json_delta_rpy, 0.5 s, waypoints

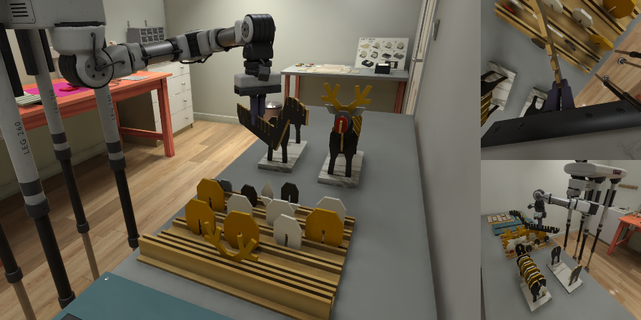R 669 128 236, 0 -1 -100, -73 -69 1, 5. Base. Camera 955 -640 493, -37 83 -41, 92 40 -2

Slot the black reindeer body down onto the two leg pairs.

{"arm": {"position": {"x": -6.9, "y": 197.3, "z": 25.3}, "rotation": {"roll": 0.1, "pitch": -0.3, "yaw": -29.9}, "grip": 0.00}, "base": {"forward": 0.2, "left": 0.1, "turn_left": 0.0}}
